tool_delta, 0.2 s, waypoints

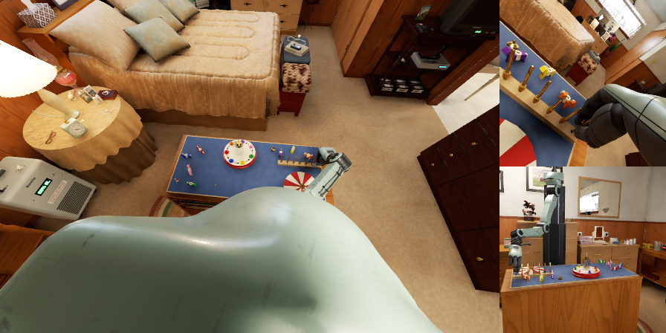R 425 862 502, 13 99 3, 11 -5 99, 1, tips 20 47 148, 31 68 150, 8 66 149, -13 50 69. Base. Head 21 62. Camera 1696, 0 88 48, 100 0 0

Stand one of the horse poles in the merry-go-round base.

R499511444500501501499t500508498i499495499m500498499r500500499 B501500500 E499500
